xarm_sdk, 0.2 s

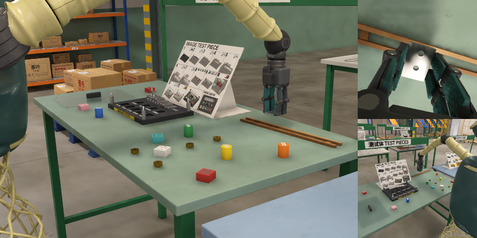R 921 -409 76, 0 0 -100, -4 -100 0, 39. Base. Camera -268 -1333 466, 61 75 -27, 77 -64 -3
arm.set_servo_cartesian([920.6, -409.1, 76.1, -180.0, 0.2, -2.2])
arm.set_gripper_position(299)
base.move(0.0, 0.0, 0.0)

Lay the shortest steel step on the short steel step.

arm.set_servo_cartesian([907.9, -381.5, 94.5, -179.9, 0.2, 1.3])
arm.set_gripper_position(224)
base.move(0.2, 0.0, 0.0)
